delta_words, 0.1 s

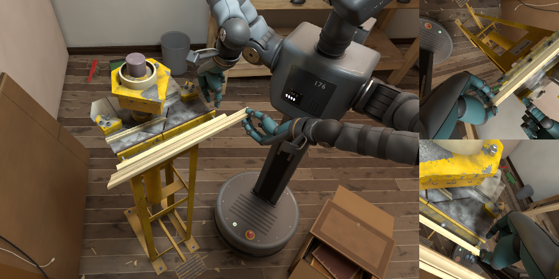R 54 573 580, 20 94 -26, -54 33 77, 13, tips 15 27 124, 15 66 126, 6 44 74, -10 40 66, -21 39 59. L 152 588 545, -64 -2 77, 14 -99 9, 8, tips 16 -35 124, 24 -60 125, 6 -57 124, -10 -43 56, -22 -42 51. Camera 1650, 6 79 61, 100 -8 0

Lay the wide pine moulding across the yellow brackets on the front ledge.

R right 30 down 23 near 2 tipaway 3 cw 3 tipright 2t500500500i500500499m500499500r500500499l500500500 L right 17 down 2 near 25 tipaway 0 close 8t498482493i498511496m500507497r500500500l501501501
